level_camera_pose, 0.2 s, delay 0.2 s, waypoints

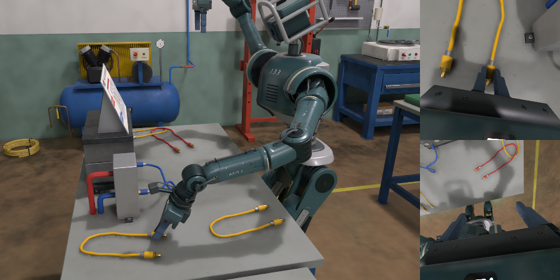R -39 149 1670, 0 100 0, -23 0 97, 110. L -144 649 938, -51 86 4, 6 -1 100, 17. Base. Camera 1517, 0 36 93, 100 -1 0
R490537667500600500477500597110 L464662484449586504506499600017 B500500500

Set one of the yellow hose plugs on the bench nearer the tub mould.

L464658485448585504507499600008 B501500500
